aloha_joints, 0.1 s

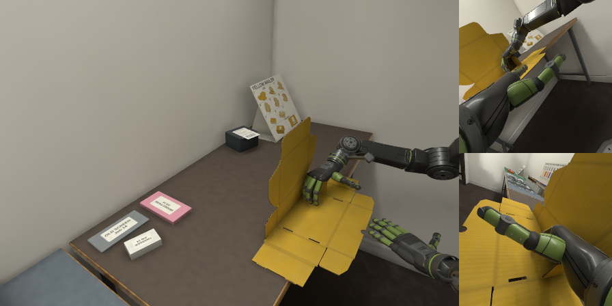R joints 20 26 -14 85 78 -67 -44, 494 -152 809, -1 40 -92, 60 73 32, 39, tips 123 21 43, 21 70 126, 4 80 125, -12 81 121, -35 58 108. L joints -9 30 -52 124 0 -34 18, 259 -34 771, 20 -37 -91, -63 66 -41, 75, tips 109 -59 60, 27 -145 96, 5 -155 101, -17 -145 97, -38 -124 84. Torso joints 424. Base. Camera 422 644 1396, 41 -79 -46, -90 -44 -4
[-0.159, 0.520, -0.909, 2.166, 0.007, -0.590, 0.309, 0.79, 0.109, -0.059, 0.060, 0.027, -0.145, 0.096, 0.005, -0.155, 0.101, -0.017, -0.145, 0.097, -0.038, -0.124, 0.084, 0.349, 0.462, -0.236, 1.487, 1.363, -1.172, -0.774, 0.41, 0.123, 0.021, 0.043, 0.021, 0.070, 0.126, 0.004, 0.080, 0.125, -0.012, 0.081, 0.121, -0.035, 0.058, 0.108, 0.424, 0.000, 0.000, 0.000]

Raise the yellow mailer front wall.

[-0.187, 0.522, -0.936, 2.100, -0.003, -0.486, 0.295, 0.78, 0.109, -0.060, 0.059, 0.027, -0.145, 0.095, 0.005, -0.153, 0.102, -0.017, -0.145, 0.097, -0.038, -0.125, 0.084, 0.349, 0.456, -0.241, 1.464, 1.365, -1.179, -0.774, 0.39, 0.123, 0.021, 0.042, 0.021, 0.066, 0.126, 0.002, 0.080, 0.126, -0.012, 0.081, 0.121, -0.035, 0.056, 0.108, 0.424, 0.000, 0.000, 0.000]
